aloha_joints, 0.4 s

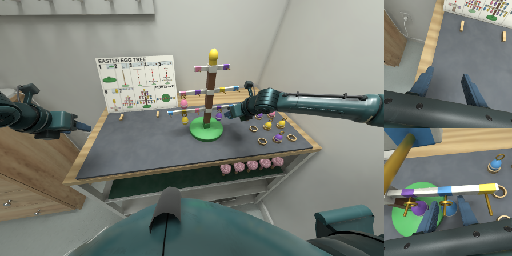R joints 96 63 -109 113 52 -46 56, 552 -257 972, 67 14 -73, 21 -98 0, 38. L joints 73 78 -69 122 66 -71 46, 478 339 1026, 57 0 -82, -1 -100 0, 56. Torso joints 409. Base. Camera 110 -12 1340, 71 -10 -70, -14 -99 0
[1.282, 1.368, -1.204, 2.132, 1.146, -1.235, 0.797, 0.51, 1.677, 1.096, -1.898, 1.964, 0.907, -0.801, 0.969, 0.34, 0.409, 0.000, 0.000, 0.000]

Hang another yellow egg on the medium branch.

[1.282, 1.369, -1.204, 2.133, 1.146, -1.235, 0.797, 0.51, 1.677, 1.114, -1.896, 1.993, 0.896, -0.812, 0.979, 0.34, 0.409, 0.000, 0.000, 0.000]
